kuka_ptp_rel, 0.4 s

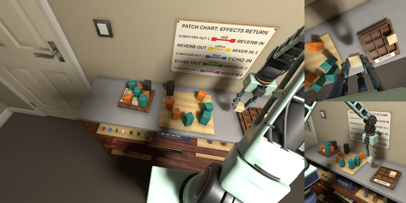R joints 26 35 -1 103 1 42 -21, 472 -222 974, 0 0 -100, -13 -99 0, 39. Torso joints 442. Base. Camera -8 147 1569, 58 10 -81, 16 -99 0

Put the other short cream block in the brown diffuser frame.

PTP_REL {A1 11.13, A2 3.80, A3 1.36, A4 -5.40, A5 -1.41, A6 1.71, A7 -16.37}
GRIP(29.5)
